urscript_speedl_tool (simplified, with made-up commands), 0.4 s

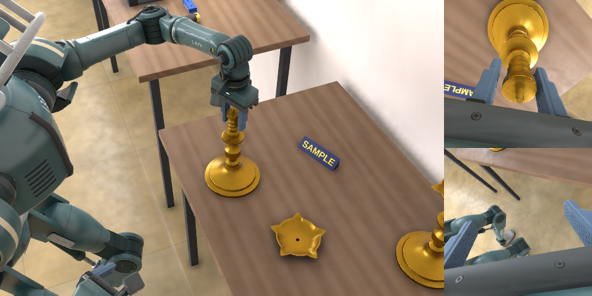R -148 755 382, 26 67 70, 82 23 -52, 110. L 27 819 867, 0 100 1, -74 -1 67, 41. Base. Camera 1032, 0 73 69, 100 0 0

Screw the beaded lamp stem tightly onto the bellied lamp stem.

right: speedl(in_tool([0.000, 0.000, 0.000, 0.00, 0.00, 0.00]), a=5)
right: rq_move(0)
left: speedl(in_tool([0.001, 0.002, 0.002, 0.02, 0.01, -2.23]), a=5)
left: rq_move(159)
set_base([0.000, 0.000, 0.000])
